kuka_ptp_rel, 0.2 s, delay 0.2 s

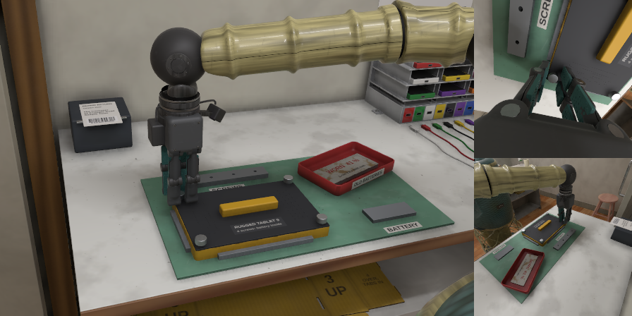R joints 113 17 76 96 -68 -82 163, 701 110 47, 0 1 -100, -100 -3 0, 24. Torso joints 394. Camera -31 285 513, 82 -31 -47, -33 -94 5

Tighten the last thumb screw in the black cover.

PTP_REL {A1 1.21, A2 -0.14, A3 0.23, A4 -0.53, A5 1.29, A6 -0.69, A7 -0.40}
GRIP(59.9)
